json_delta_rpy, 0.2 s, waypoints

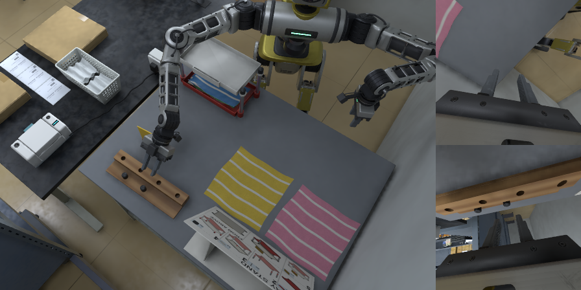R 657 -475 97, 65 -30 -70, 42 91 0, 32. L 385 222 212, 0 0 -100, -100 -1 0, 41. Base. Camera 1080 -139 1236, -44 -8 -89, -17 99 -1

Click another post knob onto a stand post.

{"right": {"position": {"x": 11.5, "y": -6.2, "z": -13.1}, "rotation": {"roll": -0.2, "pitch": -0.3, "yaw": 0.1}}, "left": {"position": {"x": -0.1, "y": 0.0, "z": 0.0}}}
